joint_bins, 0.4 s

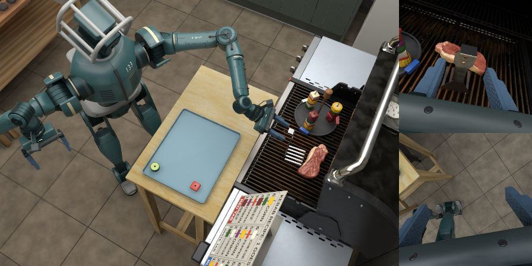R joints 156 82 -105 121 -66 114 -137, 303 -361 285, 29 -1 -96, 0 -100 1, 110. L joints 108 54 -119 88 -148 58 91, 664 442 138, 77 48 -42, 53 -85 0, 57. Torso joints 412. Base. Camera 1061 -273 1453, -39 29 -87, 59 81 0

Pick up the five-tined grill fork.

128 128 128 128 128 128 128 255 127 128 128 127 128 127 128 131 128 128 128 128
